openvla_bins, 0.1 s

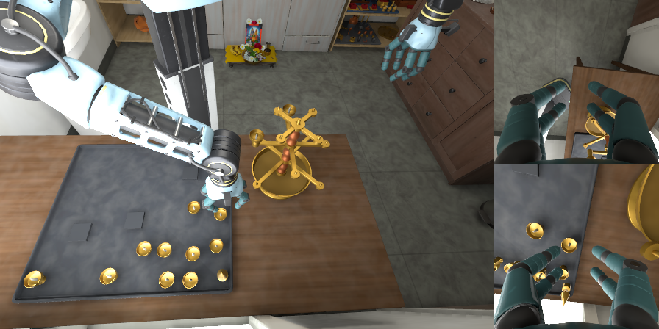R -57 96 604, -5 53 85, 98 -15 15, 43, tips 19 -30 131, 19 30 130, -19 29 131, -19 -30 131. L 424 -268 645, -5 53 85, 15 84 -52, 32, tips 19 24 131, 19 -24 131, -19 -24 131, -19 24 131. Base. Camera 686, 5 -52 -85

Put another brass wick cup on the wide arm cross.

127 130 128 128 128 128 99 128 128 128 128 128 128 128 128 128 128 128 128 127 129 127 128 128 128 73 128 128 128 128 128 128 128 128 128 128 128 128 137 114 134
